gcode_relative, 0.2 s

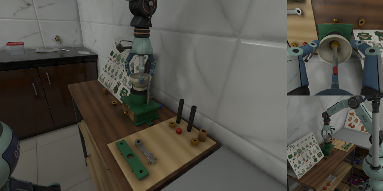R 513 -2 192, 0 0 -100, 50 87 0, 86, tips 0 -53 147, 44 25 147, -43 25 147. Base. Camera 196 -485 394, 51 73 -45, 83 -55 4

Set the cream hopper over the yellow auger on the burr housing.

G91 G1 X0.0 Y0.0 Z-2.2 A0.0 B0.0 C0.0 S70.9
M100 (middle) -0.9 -1.0 -0.1
